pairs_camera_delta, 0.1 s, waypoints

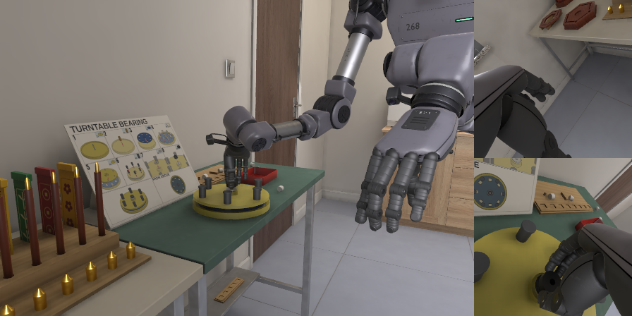R -20 76 1074, -1 98 20, -9 -20 98, 27, tips 15 27 124, 22 68 125, 5 69 125, -12 64 122, -32 64 109. L 212 67 473, -1 98 19, 79 -11 60, 96, tips 15 12 123, 26 -105 124, 5 -106 125, -16 -106 122, -40 -102 103. Base. Camera 360, 1 -98 -19

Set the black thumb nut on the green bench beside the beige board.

R: position x=+1 y=+0 z=-1 rotation rx=+0.1 ry=-15.2 rz=-3.4 grip=-15 thumb thumb_x=+0 thumb_y=+7 thumb_z=-2 index index_x=+0 index_y=-5 index_z=-1 middle middle_x=+0 middle_y=-3 middle_z=-1 ring ring_x=+0 ring_y=-2 ring_z=+0 little little_x=+1 little_y=-1 little_z=+0 | L: position x=+0 y=+0 z=+0 | base forward=+0 left=+1 turn_left=+0.0
